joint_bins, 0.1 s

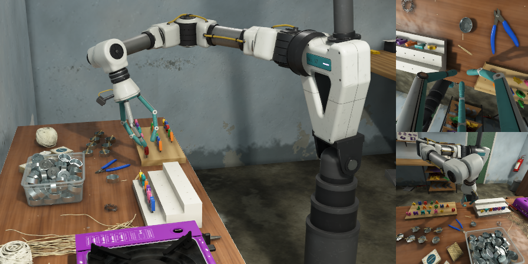R joints 107 58 -108 84 -68 93 -40, 515 -291 113, -30 16 -94, -43 -90 -2, 29, tips 0 -21 199, 18 10 199, -19 10 199. Torso joints 253. Base. Camera 894 1190 647, -33 -89 -31, -94 35 0

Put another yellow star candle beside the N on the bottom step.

129 140 129 130 128 125 143 42 128 128 128 128 128 128 128 128 128 128 128 128 128
